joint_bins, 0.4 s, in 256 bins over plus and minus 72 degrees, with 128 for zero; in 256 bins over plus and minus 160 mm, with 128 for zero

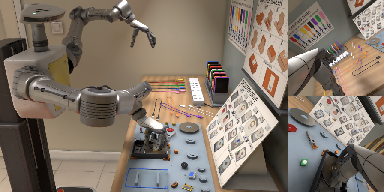R joints 79 54 -82 118 -134 89 -87, 557 -172 29, 2 -18 -98, 98 -21 6, 13, tips 16 29 122, 18 69 124, 7 48 68, -11 47 61. L joints 62 119 -36 137 100 -65 47, 451 418 335, 0 0 -100, -100 0 0, 104, tips 9 10 133, 25 -112 135, 6 -113 135, -11 -113 131. Torso joints 642. Base. Camera 605 -1133 662, -9 92 -38, 100 9 -2

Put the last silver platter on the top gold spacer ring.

128 128 128 128 128 128 128 46 127 126 128 127 132 128 128 127 132 128 128 132 128 128 128 128 128 128 128 255 128 128 128 128 128 128 128 128 128 128 128 128 128 128 128 128
